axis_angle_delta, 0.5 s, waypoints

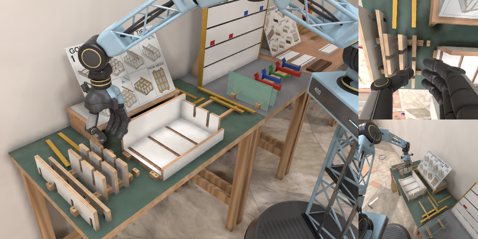R 875 -64 159, -2 -1 -100, -79 -61 2, 20, tips 0 -23 176, 30 20 179, 0 20 178, -30 20 178. Base. Camera 794 799 768, -15 -82 -55, -99 15 3

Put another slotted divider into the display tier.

position: 1.1 0.6 -2.6; rotation: 0.32 -0.95 -0.04 0.6; gripper: 2.0; thumb: 0.0 0.0 0.0; index: 0.0 0.0 0.0; middle: 0.0 0.0 0.0; ring: 0.0 0.0 0.0
